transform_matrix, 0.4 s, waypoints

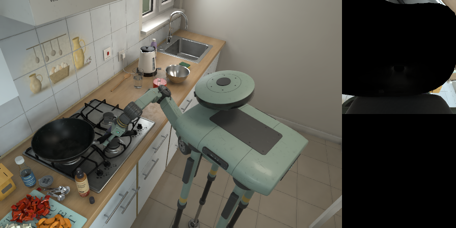R 522 341 1034, 36 43 -83, -77 64 0, 29. Base. Camera -252 750 1934, 50 -59 -63, -70 -71 10
matrix: -0.523 -0.772 0.360 0.522 -0.639 0.635 0.434 0.341 -0.564 -0.003 -0.826 1.034; gripper: 0.029
base: 0.000 0.000 0.000

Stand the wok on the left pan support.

matrix: -0.520 -0.772 0.365 0.521 -0.631 0.635 0.445 0.340 -0.575 0.002 -0.818 1.032; gripper: 0.053
